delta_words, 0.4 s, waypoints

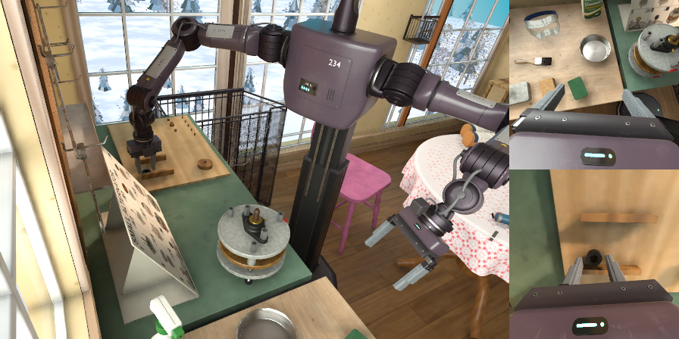R -319 794 1082, 0 100 0, 82 0 57, 43. L 349 577 517, -54 83 -14, -25 0 97, 110. Base. Camera 836, 6 57 82, 99 -11 0

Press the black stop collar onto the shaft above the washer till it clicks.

R down 16 near 1 tipaway 0 L right 0 tipaway 0 B500500500
